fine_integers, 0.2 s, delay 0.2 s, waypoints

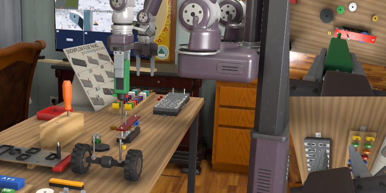R 394 -170 185, 0 0 -100, 91 41 0, 46. L 310 189 243, 0 0 -100, 16 -99 0, 46. Base. Camera -306 1345 461, 41 -89 -22, -91 -42 2
39367,-16970,18506,16996,26410,70,4577,31031,18855,24343,-31285,-2577,28,4618,0,0,0

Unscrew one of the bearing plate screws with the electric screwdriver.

39426,-16996,18519,16939,26491,104,4577,31039,18862,23571,-31289,-2694,123,3595,-14,-4,-1
